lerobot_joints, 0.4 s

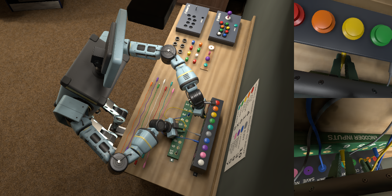R joints 105 29 -94 103 -149 52 66, 617 -22 45, 69 37 -62, -47 88 0, 11. L joints 122 14 -105 61 -97 66 -129, 708 111 64, 38 1 -92, 0 -100 -2, 11. Torso joints 400. Base. Camera 612 -593 1396, -18 45 -87, 93 36 -1
{"right_j1.pos": 105.4, "right_j2.pos": 28.8, "right_j3.pos": -93.8, "right_j4.pos": 102.6, "right_j5.pos": -148.6, "right_j6.pos": 52.2, "right_j7.pos": 65.8, "right_grip.pos": 10, "left_j1.pos": 122.2, "left_j2.pos": 14.0, "left_j3.pos": -105.0, "left_j4.pos": 61.2, "left_j5.pos": -97.2, "left_j6.pos": 65.8, "left_j7.pos": -129.3, "left_grip.pos": 10, "t1.pos": 400.2, "forward.pos": 0.0, "left.pos": 0.0, "turn_left.pos": 0.0}

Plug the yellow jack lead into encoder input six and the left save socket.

{"right_j1.pos": 105.5, "right_j2.pos": 28.6, "right_j3.pos": -93.5, "right_j4.pos": 102.4, "right_j5.pos": -148.5, "right_j6.pos": 52.7, "right_j7.pos": 66.0, "right_grip.pos": 19, "left_j1.pos": 122.3, "left_j2.pos": 14.1, "left_j3.pos": -105.3, "left_j4.pos": 61.7, "left_j5.pos": -97.4, "left_j6.pos": 66.0, "left_j7.pos": -128.8, "left_grip.pos": 19, "t1.pos": 400.6, "forward.pos": 0.0, "left.pos": 0.0, "turn_left.pos": 0.0}
